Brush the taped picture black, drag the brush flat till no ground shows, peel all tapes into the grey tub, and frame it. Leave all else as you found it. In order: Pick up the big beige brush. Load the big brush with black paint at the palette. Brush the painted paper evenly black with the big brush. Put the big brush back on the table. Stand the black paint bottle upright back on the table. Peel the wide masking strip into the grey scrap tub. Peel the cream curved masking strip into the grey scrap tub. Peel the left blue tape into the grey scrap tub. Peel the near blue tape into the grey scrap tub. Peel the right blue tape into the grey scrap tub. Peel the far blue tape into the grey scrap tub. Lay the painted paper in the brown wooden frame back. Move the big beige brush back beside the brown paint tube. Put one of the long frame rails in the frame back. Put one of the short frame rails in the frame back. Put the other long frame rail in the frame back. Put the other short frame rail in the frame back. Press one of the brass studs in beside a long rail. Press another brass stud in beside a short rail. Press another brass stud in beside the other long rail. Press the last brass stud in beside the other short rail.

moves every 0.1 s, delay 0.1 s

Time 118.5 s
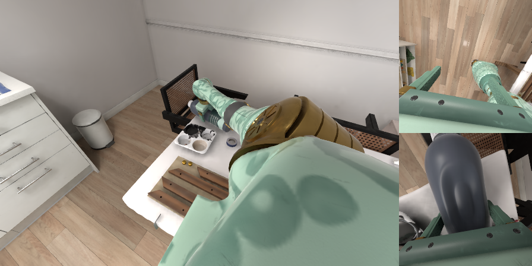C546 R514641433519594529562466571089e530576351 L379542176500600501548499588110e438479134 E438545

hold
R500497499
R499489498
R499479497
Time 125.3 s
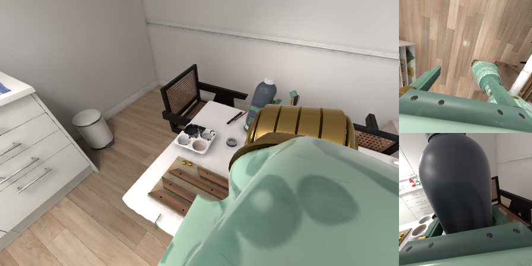C545 R566609415420508560560503580082e567590325 L379542176500600501548499588110e438479134 E438545

hold
R500501499500500501528
R500499499
hold
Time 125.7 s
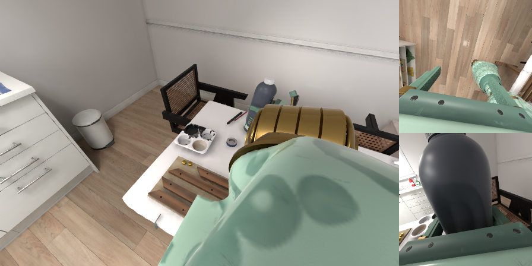C545 R566609415420508560560503580097e567590325 L379542176500600501548499588110e438479134 E438545

R501499499
R508498494
R515497488
R518497486
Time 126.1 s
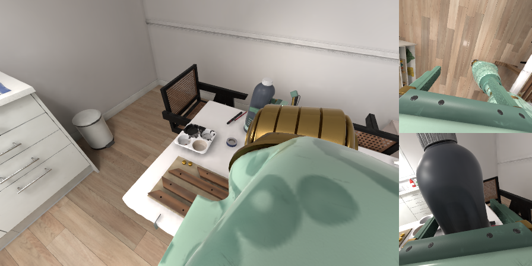C546 R567608414420508560560503580110e568590324 L379542176500600501548499588110e438479134 E438545

R519496486
R523496483
R528495479
R530493477
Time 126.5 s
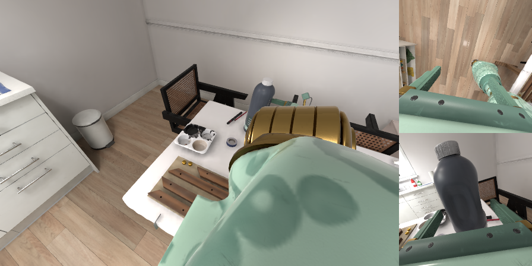C546 R576606407420508560560504580110e573589320 L379542176500600501548499588110e438479134 E438545

R528493479
R517496488
R505499496
hold
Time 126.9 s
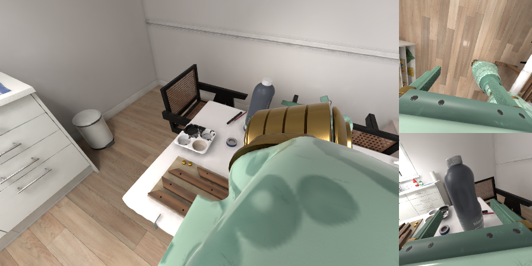C545 R587604398420508560560504580110e579585317 L379542176500600501548499588110e438479134 E438545

hold
hold
hold
hold
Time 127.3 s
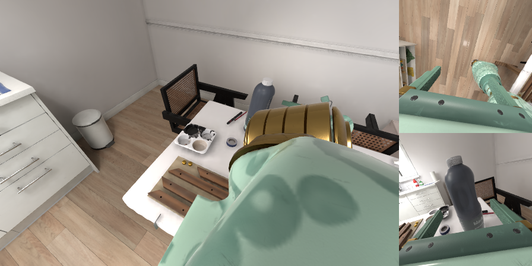C545 R587604398420508560560504580110e580585317 L379542176500600501548499588110e438479134 E438545

R500500500
hold
R500500500
hold
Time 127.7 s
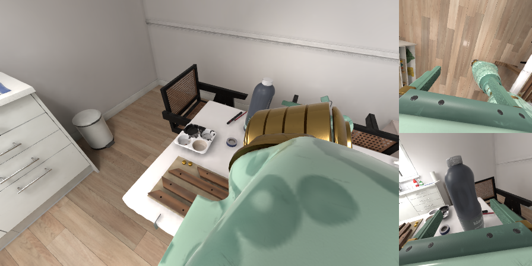C545 R587604398420508560560504580110e580585317 L379542176500600501548499588110e438479134 E438545

hold
R499494484e494515483
R497488468
R496486462
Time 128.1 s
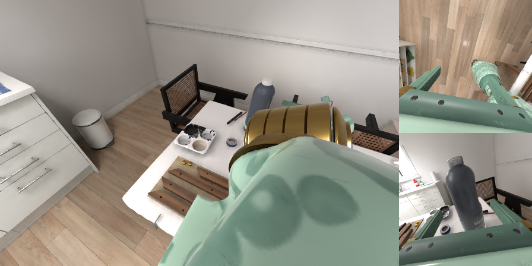C546 R587603396420508560560504580110e579587314 L379542176500600501548499588110e438479134 E438545

R493487462499500500490
R482499463489503500500
R469512465479507499490
R458515471476509497500e472521452
